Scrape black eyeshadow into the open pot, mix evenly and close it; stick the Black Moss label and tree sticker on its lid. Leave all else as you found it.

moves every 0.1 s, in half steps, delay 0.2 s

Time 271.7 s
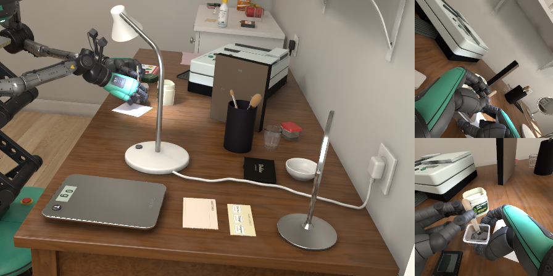C524 R450625613523571567595498470032t515521624i524567625m507568625r490543556l478542551e360596523 L451603616551508415414504449000t514459624i524447625m506446626r489457556l478458551e330601683

L495486497495500504500
L493486496
L492490493498502503500
L492494491498500503500
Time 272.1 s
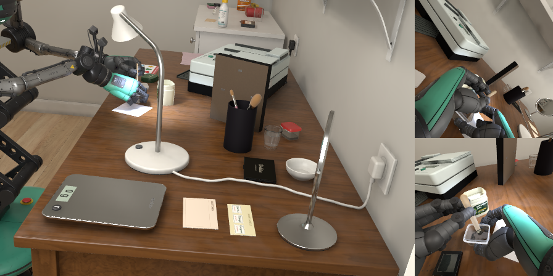C524 R450625613523571567595498470032t515521624i524567625m507568625r490543556l478542551e360596523 L450601616551506414414501449000t514458624i524447625m506446625r489457556l478458551e331601686

L492494491496500502500
L491498492496500502500e499498506
L494506494498500503500e498498503
L497512498e493502492
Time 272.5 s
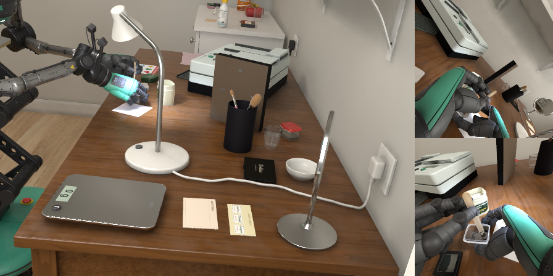C524 R450625613523571567595498470032t515521624i524567625m507568625r490543556l478542551e360596523 L448600614551506414414497449000t514458624i524447625m506446625r489457556l478458551e331600687

L498516499e491504488
L498516499e493504489
L501510503501500498500e497502494
L505504507e502498501
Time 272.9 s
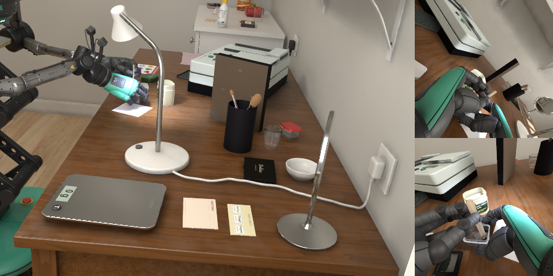C524 R450625613523571567595498470032t515521624i524567625m507568625r490543556l478542551e360596523 L447603613551506414414496449000t514458624i524447625m506446625r489457556l478458551e330601686

L507500511504500498500e504498505
L507500511504500498500t501484494i498507497
L507502511504500498500
L507500511504500498500
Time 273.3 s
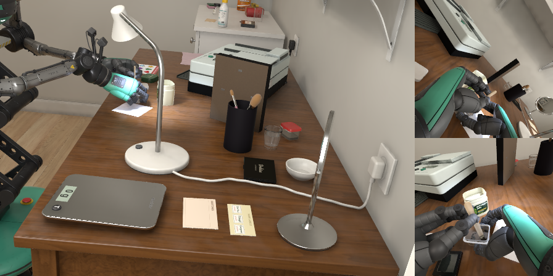C524 R450625613523571567595498470032t515521624i524567625m507568625r490543556l478542551e360596523 L448604615551507414414498449000t514459624i524447625m506446625r489457556l478458551e330600686

L506500513505500499500
L506500513506500497500
L507498511505500496500
L508498509502500497500
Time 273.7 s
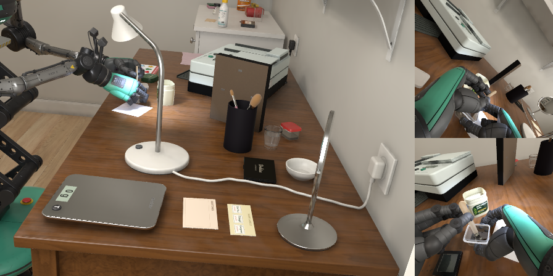C524 R450625613523571567595498470032t515521624i524567625m507568625r490543556l478542551e360596523 L450604617551509414414501449000t514459624i523447625m506446625r489457556l478458551e331600687

L507492504
L502486497
L495486493499500502500
L489490491498500503500
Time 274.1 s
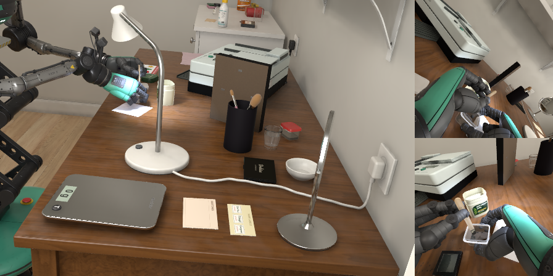C524 R450625613523571567595498470032t515521624i524567625m507568625r490543556l478542551e360596523 L452603619551509415414504449000t514459624i523447625m506446625r489457556l478458551e332600688

L487494490495500504500t502484494m499509495
L487494490495500504500
L489492491497500505500
L491494492497500505500
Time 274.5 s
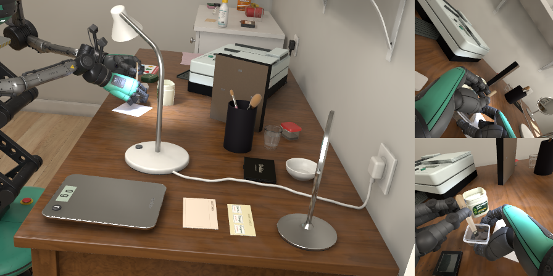C524 R450625613523571567595498470032t515521624i524567625m507568625r490543556l478542551e360596523 L449601617551508414414500449000t515459624i524447625m506447625r489457556l478458551e332599690

L492502493
L495512497m500507496
L498518499
L500516500
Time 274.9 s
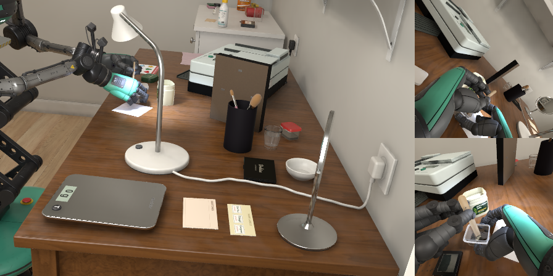C524 R450625613523571567595498470032t515521624i524567625m507568625r490543556l478542551e360596523 L447601615551508414414497449000t515459624i524447625m506447625r489457556l478458551e331599690

L502510504
L504504509503500499500
L506500510504500498500
L506500510504500498500
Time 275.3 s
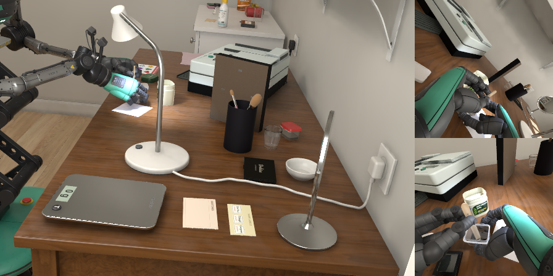C524 R450625613523571567595498470032t515521624i524567625m507568625r490543556l478542551e360596523 L448604616551508414414497449000t515459624i524447625m506446625r489457556l478458551e330600688

L507500508504500498500
L507500508504500498500
L507500508502500497500
L508500507502500497500
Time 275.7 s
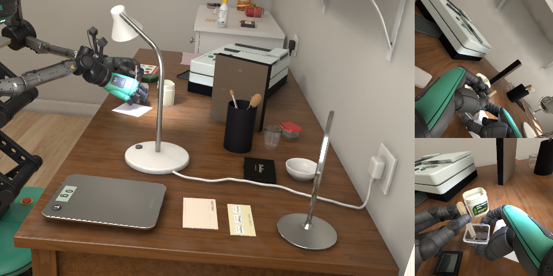C524 R450625613523571567595498470032t515521624i524567625m507568625r490543556l478542551e360596523 L449604618551510414414500449000t515459624i524447625m506446625r489457556l478458551e330599689

L505496503
L504492500
hold
L501496498
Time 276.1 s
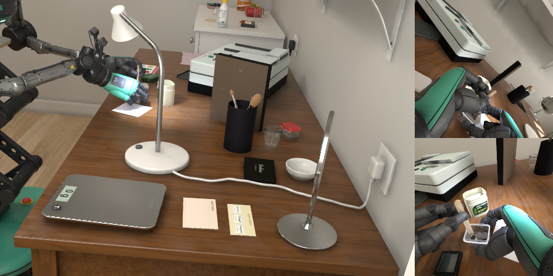C524 R450625613523571567595498470032t515521624i524567625m507568625r490543556l478542551e360596523 L450604619551510415414503449000t515459624i524447625m506446625r489457556l478458551e331600689

hold
hold
hold
hold
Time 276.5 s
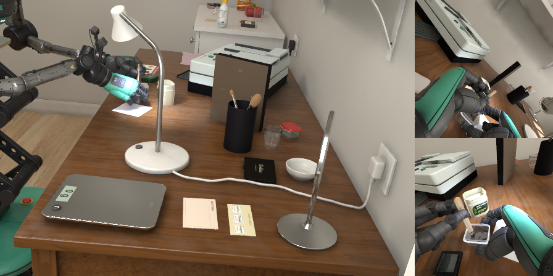C524 R450625613523571567595498470032t515521624i524567625m507568625r490543556l478542551e360596523 L451603619551510415414503449000t515459624i524447625m506446625r489457556l478458551e332599689

hold
hold
L500500500
hold
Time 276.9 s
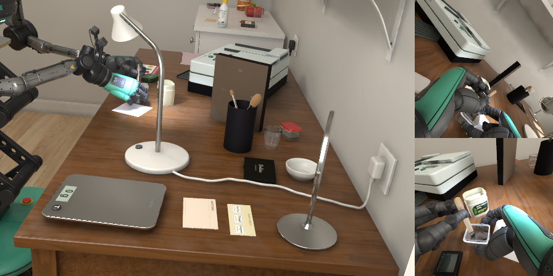C524 R450625613523571567595498470032t515521624i524567625m507568625r490543556l478542551e360596523 L451603619551510415414503449000t515459624i524447625m506446625r489457556l478458551e332599689

hold
hold
hold
hold
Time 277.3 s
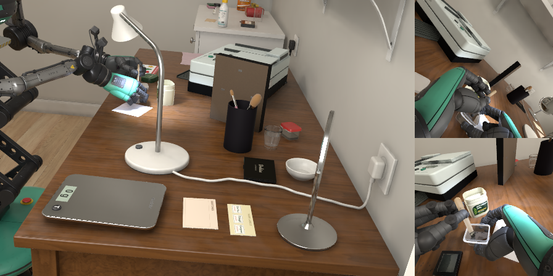C524 R450625613523571567595498470032t515521624i524567625m507568625r490543556l478542551e360596523 L451603619551510415414503449000t515459624i524447625m506446625r489457556l478458551e332599689

hold
hold
hold
hold
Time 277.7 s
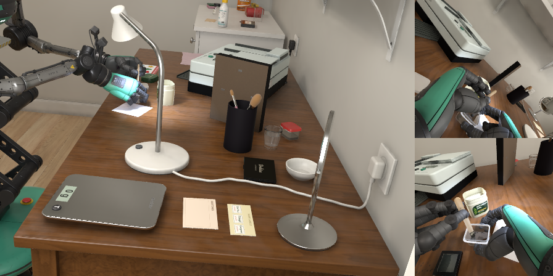C524 R450625613523571567595498470032t515521624i524567625m507568625r490543556l478542551e360596523 L451603619551510415414503449000t515459624i524447625m506446625r489457556l478458551e332599689

hold
hold
hold
hold
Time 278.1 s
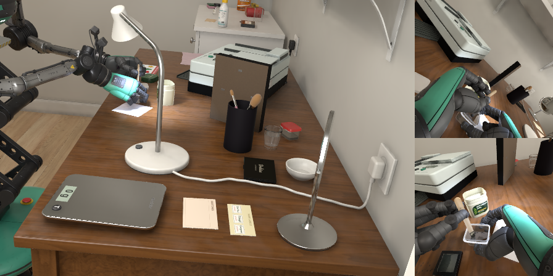C524 R450625613523571567595498470032t515521624i524567625m507568625r490543556l478542551e360596523 L451603619551510415414503449000t515459624i524447625m506446625r489457556l478458551e332599689

hold
hold
hold
hold
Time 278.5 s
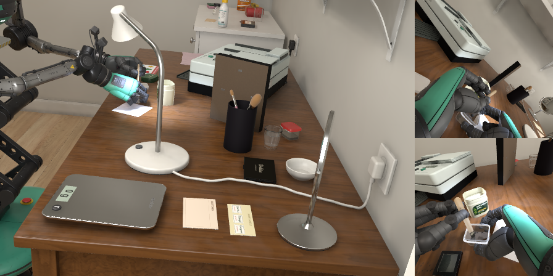C524 R450625613523571567595498470032t515521624i524567625m507568625r490543556l478542551e360596523 L451603619551510415414503449000t515459624i524447625m506446625r489457556l478458551e332599689

hold
hold
hold
hold
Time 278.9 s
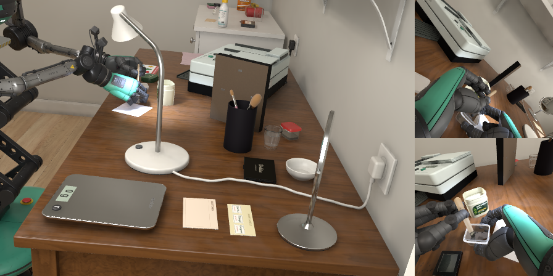C524 R450625613523571567595498470032t515521624i524567625m507568625r490543556l478542551e360596523 L451603619551510415414503449000t515459624i524447625m506446625r489457556l478458551e332599689

hold
hold
hold
hold
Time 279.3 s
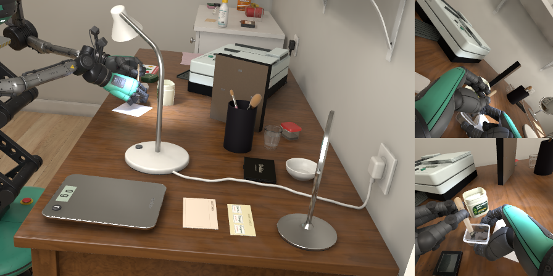C524 R450625613523571567595498470032t515521624i524567625m507568625r490543556l478542551e360596523 L451603619551510415414503449000t515459624i524447625m506446625r489457556l478458551e332599689

hold
hold
L499484495
L500464493e518490524
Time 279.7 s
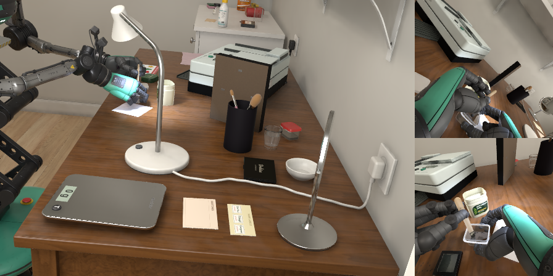C524 R450625613523571567595498470032t515521624i524567625m507568625r490543556l478542551e360596523 L451603619551510415414503449000t515459624i524447625m506446625r489457556l478458551e332599689

L499450497e526482538
L499446509e527478545
L497460533e509474549
L497478558e490470550
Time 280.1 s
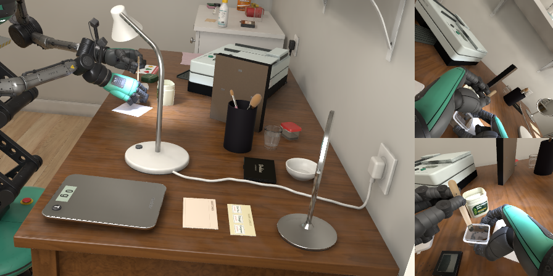C524 R450625613523571567595498470032t515521624i524567625m507568625r490543556l478542551e360596523 L450595618551510415414503449000t515459624i524447625m506446625r489457556l478458551e335597694

L494488570499500497500e475468543
L493492568e469474530
L497496542e479486513
L499498513e492498502
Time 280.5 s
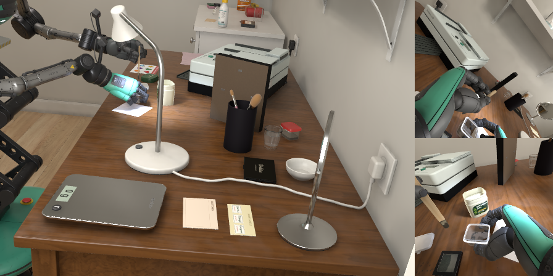C524 R450625613523571567595498470032t515521624i524567625m507568625r490543556l478542551e360596523 L450590629551510415414503449000t515459624i524447625m506446625r489457556l478458551e334591704

Le499502497
hold
hold
hold
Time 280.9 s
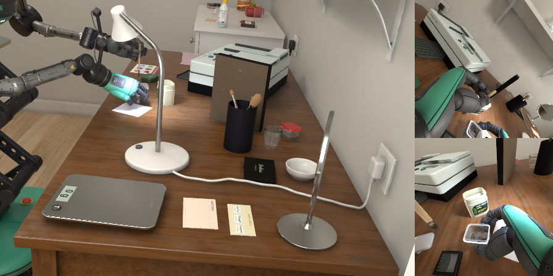C524 R450625613523571567595498470032t515521624i524567625m507568625r490543556l478542551e360596523 L449590634551509415414503449000t515459624i524447625m506446625r489457556l478458551e331589706

hold
Lt500484494m499507497
hold
hold
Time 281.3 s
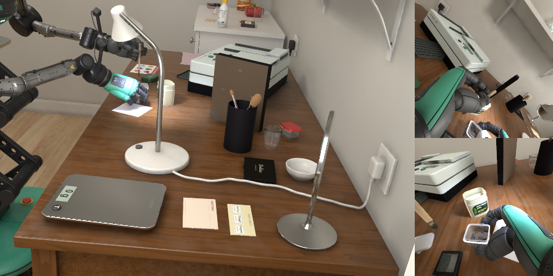C524 R450625613523571567595498470032t515521624i524567625m507568625r490543556l478542551e360596523 L449590634551509415414503449000t515459624i524447625m506446625r489457556l478458551e331589706

hold
hold
hold
hold
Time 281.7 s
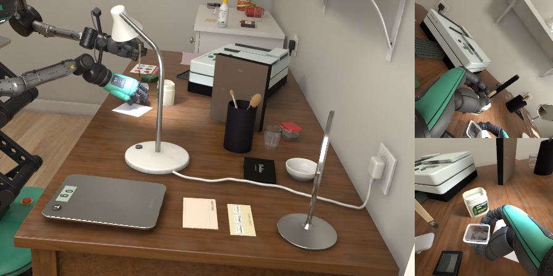C524 R450625613523571567595498470032t515521624i524567625m507568625r490543556l478542551e360596523 L449590634551509415414503449000t514458624i523447625m505446625r489457556l478458551e331589706

hold
hold
hold
hold
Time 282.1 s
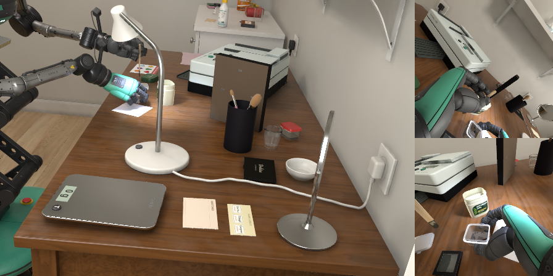C524 R450625613523571567595498470032t515521624i524567625m507568625r490543556l478542551e360596523 L449590634551509415414503449000t514458624i523447625m505446625r489457556l478458551e331589706

hold
hold
hold
hold
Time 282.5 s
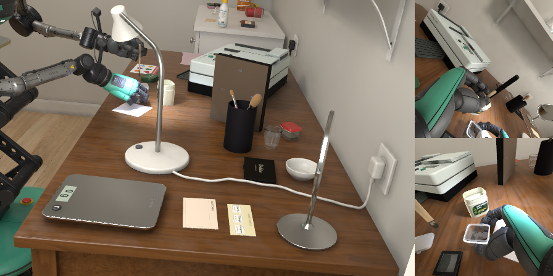C524 R450625613523571567595498470032t515521624i524567625m507568625r490543556l478542551e360596523 L449590634551509415414503449000t514458624i523447625m505446625r489457556l478458551e331589706

hold
hold
hold
hold
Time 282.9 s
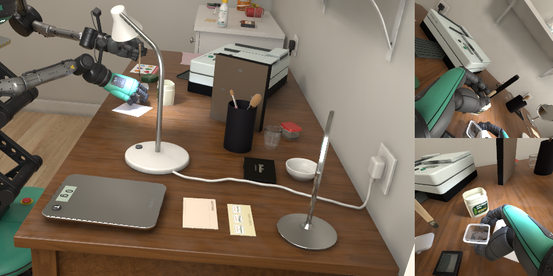C524 R450625613523571567595498470032t515521624i524567625m507568625r490543556l478542551e360596523 L449590634551509415414503449000t514458624i523447625m505446625r489457556l478458551e331589706

hold
hold
hold
L504502465499500502500
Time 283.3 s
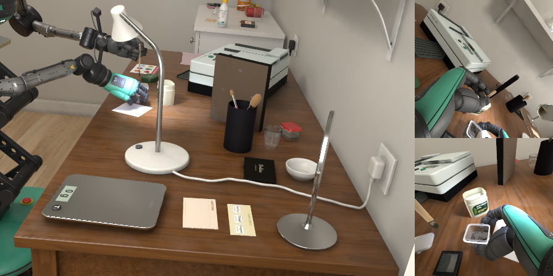C524 R450625613523571567595498470032t515521624i524567625m507568625r490543556l478542551e360596523 L449590634551509415414503449000t514458624i523447625m505446625r489457556l478458551e331589706

L505504431
L505506422501500503500
L503510430
L497520452
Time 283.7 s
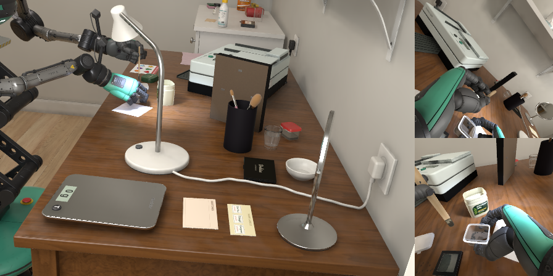C524 R450625613523571567595498470032t515521624i524567625m507568625r490543556l478542551e360596523 L450590627551509415414502449000t514458624i523447625m505446625r489457556l478458551e334593702

L493528473
L490534485
L491534488
L495520493
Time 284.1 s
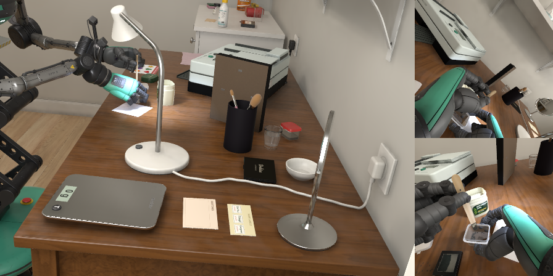C524 R450625613523571567595498470032t515521624i524567625m507568625r490543556l478542551e360596523 L450595616551510415414502449000t514458624i523447625m505446625r489457556l478458551e335598693

hold
hold
hold
L498500499
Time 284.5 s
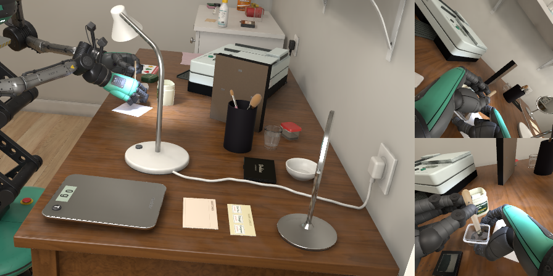C524 R450625613523571567595498470032t515521624i524567625m507568625r490543556l478542551e360596523 L449599614551510415414502449000t514458624i523447625m505446625r489457556l478458551e332600688

hold
L500500500
L500502500496500502500
L498504499494500506500
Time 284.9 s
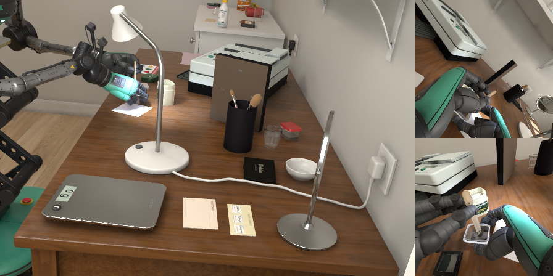C524 R450625613523571567595498470032t515521624i524567625m507568625r490543556l478542551e360596523 L448599614551510415414502449000t514458624i523447625m505446625r489457556l478458551e332600688

L497506498494500506500
L495506497
L495510497499500502500
L497512498
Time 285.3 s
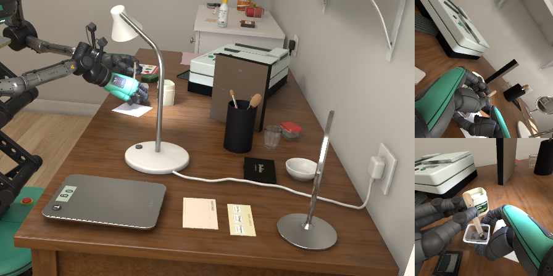C524 R450625613523571567595498470032t515521624i524567625m507568625r490543556l478542551e360596523 L448600614551509414414497449000t514458624i523447625m505446625r489457556l478458551e332600688

L498512499
L498512499
L499510502
L500504504502500501500
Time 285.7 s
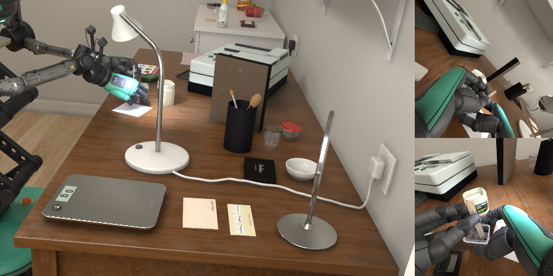C524 R450625613523571567595498470032t515521624i524567625m507568625r490543556l478542551e360596523 L447603613551509414414497449000t514458624i523447625m505446625r489457556l478458551e330600687

L502500501
L503498495498500499500
L503496495
L500492500
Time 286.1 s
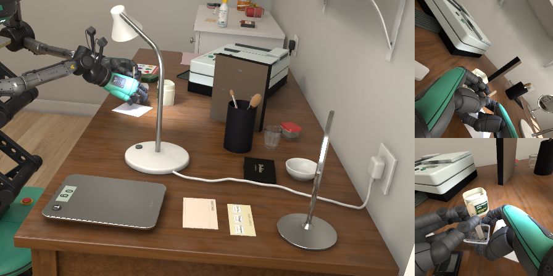C524 R450625613523571567595498470032t515521624i524567625m507568625r490543556l478542551e360596523 L448604614551509414414497449000t514458624i523447625m505446625r489457556l478458551e330600687

L501492505503500499500
L503496511
L503498511504500498500
L503498511504500498500e508494518
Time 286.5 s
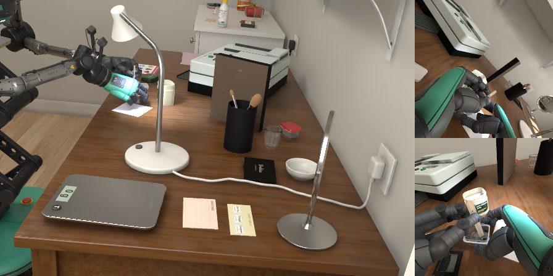C524 R450625613523571567595498470032t515521624i524567625m507568625r490543556l478542551e360596523 L448603614551509414414498449000t514458624i523447625m505446625r489457556l478458551e330600686

L505500512505500499500e510492519
L505500512
L505500512504500498500
L503500511505500499500
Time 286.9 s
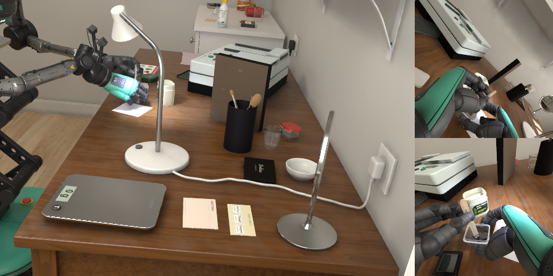C524 R450625613523571567595498470032t515521624i524567625m507568625r490543556l478542551e360596523 L449603616551511415414500449000t514458624i523447625m505446625r489457556l478458551e332599690

L503500511
L503500511503500499500
L502502508503500499500
L500506504
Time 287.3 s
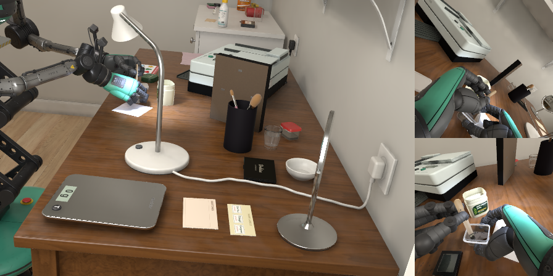C524 R450625613523571567595498470032t515521624i524567625m507568625r490543556l478542551e360596523 L450603619551513415414502449000t514458624i523447625m505446625r489457556l478458551e332598692

L502504497
L503502490497500498500
L505500487495500497500
L505502487495500497500
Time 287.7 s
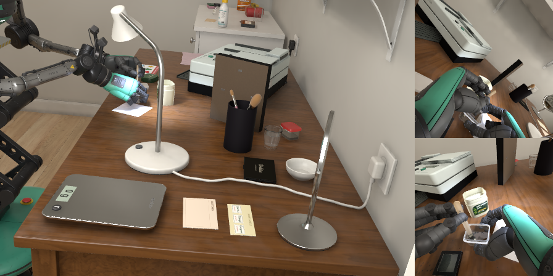C524 R450625613523571567595498470032t515521624i524567625m507568625r490543556l478542551e360596523 L450604619551514415414503449000t514458624i523447625m505446625r489457556l478458551e332598692

L509498489
L509496492497500498500
L507498495
L501502498
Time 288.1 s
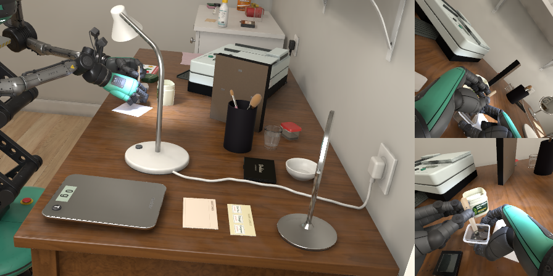C524 R450625613523571567595498470032t515521624i524567625m507568625r490543556l478542551e360596523 L452603616551510415414503449000t514458624i523447625m505446625r489457556l478458551e332600686

L498502503501500498500
L496500507503500499500
L495500509503500502500t501484494i498508497m500508496
L494498510503500502500
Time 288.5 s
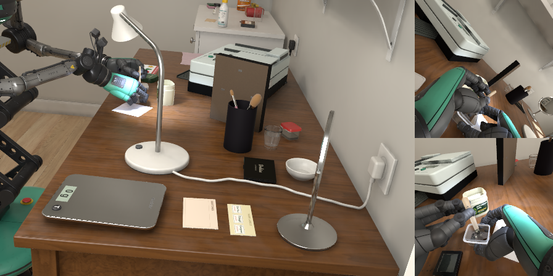C524 R450625613523571567595498470032t515521624i524567625m507568625r490543556l478542551e360596523 L452604617551509415414504449000t514458624i523447625m505446625r489457556l478458551e332601685

L496498511503500502500
L496498511503500502500
L499498506
L503496502501500498500
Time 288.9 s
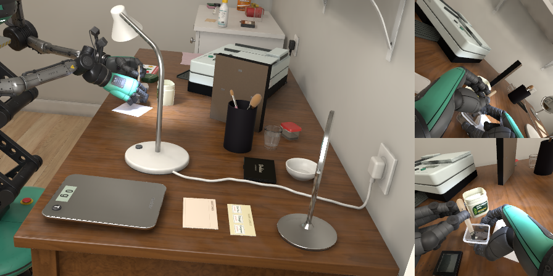C524 R450625613523571567595498470032t515521624i524567625m507568625r490543556l478542551e360596523 L451604619551512415414504449000t514458624i523447625m505446625r489457556l478458551e332600689

L505498499
L503502499
L502504497
L505502491497500498500
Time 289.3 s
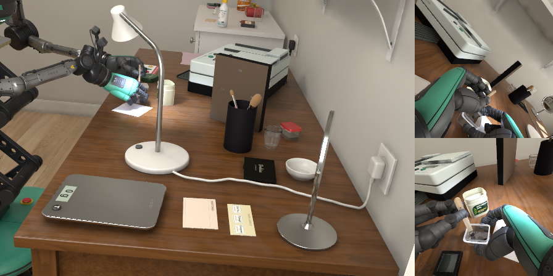C524 R450625613523571567595498470032t515521624i524567625m507568625r490543556l478542551e360596523 L452603619551512415414505449000t514458624i523447625m505446625r489457556l478458551e332599690

L507500488
L506500490497500498500
L501498491497500498500
L496496495497500501500
